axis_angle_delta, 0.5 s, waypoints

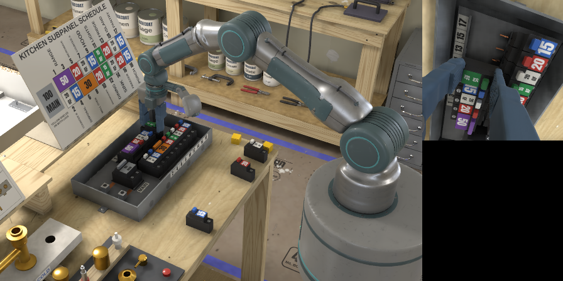R 734 -115 946, 0 0 -100, -100 0 0, 45. Base. Camera -150 1102 2065, 39 -68 -62, -87 -49 0

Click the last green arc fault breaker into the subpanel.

position: -0.1 0.5 -1.9; gripper: 3.5
base: 0.0 0.0 0.0
